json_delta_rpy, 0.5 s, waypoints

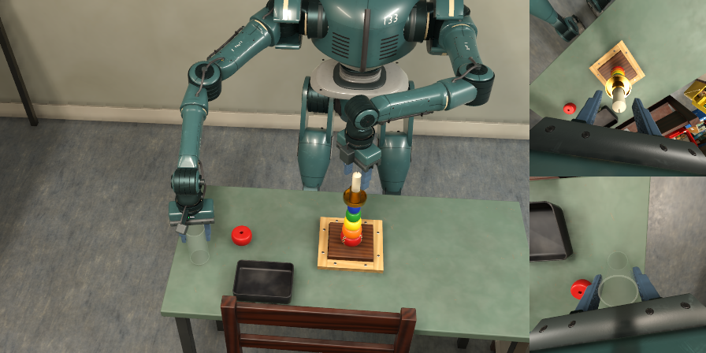R 588 -411 99, -1 0 -100, 18 -98 0, 52. L 503 -7 268, 0 1 -100, 77 64 1, 54. Base. Camera 1668 -62 1464, -69 -10 -72, -11 99 -3

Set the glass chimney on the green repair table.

{"right": {"position": {"x": 1.0, "y": 0.0, "z": -10.0}, "grip": 0.43}, "left": {"position": {"x": 2.1, "y": 1.1, "z": -44.4}}, "base": {"forward": 0.0, "left": -0.2, "turn_left": 0.0}}
